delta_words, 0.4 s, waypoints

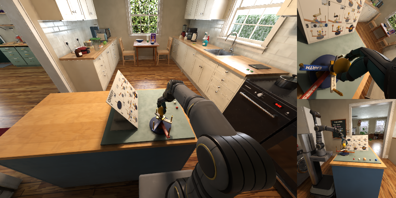R 85 447 439, 7 98 -18, -35 19 92, 45, tips 13 10 104, 20 68 105, 5 68 105. Base. Head -5 39. Camera 1478, 0 63 77, 100 0 0

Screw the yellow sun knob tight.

R right 1 up 1 tipaway 1 cw 66 tipright 1 close 15t503520497i499489499m500490498 B500500500 E500500
